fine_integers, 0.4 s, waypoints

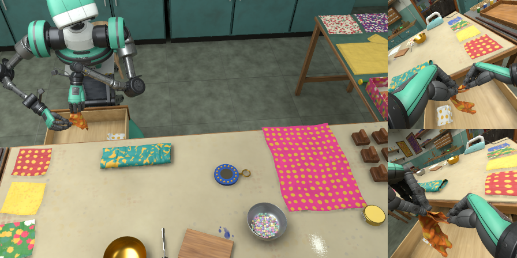R 457 -67 900, -8 85 -52, 100 9 -1, 0, tips 14 41 126, 22 51 126, 4 50 126, -13 47 122, -28 49 109. L 435 -34 969, 1 -21 -98, -100 -8 0, 0, tips 15 -40 125, 22 -50 126, 3 -50 126, -13 -47 122, -28 -49 110. Base. Camera 1759 421 2270, -66 8 -75, 10 99 1
45659,-6736,90010,-15232,-16542,-8462,0,1378,4144,12583,2203,5089,12584,416,5037,12597,-1256,4654,12186,-2791,4919,10913,43467,-3425,96937,21914,-20285,2284,0,1520,-4049,12514,2241,-5031,12567,332,-5004,12554,-1257,-4668,12204,-2808,-4933,10961,0,0,0

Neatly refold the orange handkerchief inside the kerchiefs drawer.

47086,-8685,91721,-15583,-16925,-8130,0,1608,5667,12080,2042,4156,12298,415,4678,12430,-1255,4726,12185,-2769,4994,10912,43463,-3423,96939,21918,-20281,2285,0,1581,-5388,12066,2081,-4274,12281,378,-4689,12403,-1257,-4662,12204,-2798,-4929,10962,-1,-6,-2
